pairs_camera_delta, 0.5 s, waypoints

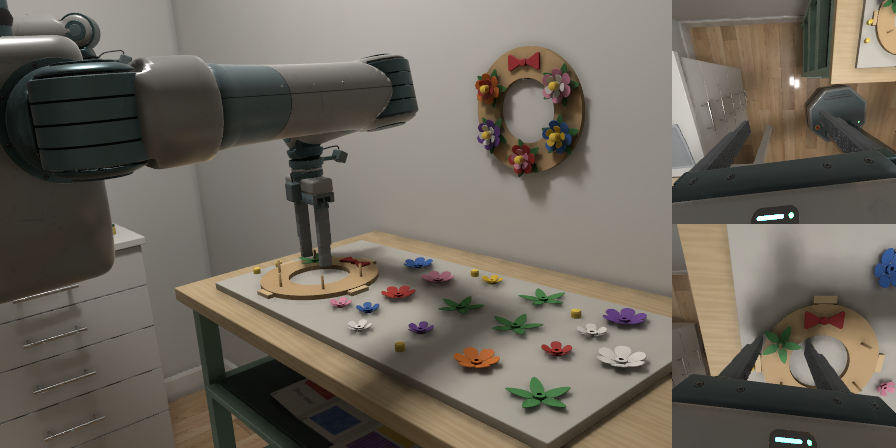R -42 65 1293, 9 97 23, 46 16 -87, 77. L -508 -149 1360, 9 97 23, 67 11 -73, 128. Base. Camera 401, -9 -97 -23

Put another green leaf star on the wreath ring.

R: position x=+26 y=-37 z=-29 rotation rx=+0.1 ry=+0.3 rz=-0.1 | L: position x=+0 y=+1 z=+0 rotation rx=+0.1 ry=+0.0 rz=+0.0 | base forward=+0 left=-1 turn_left=+0.0
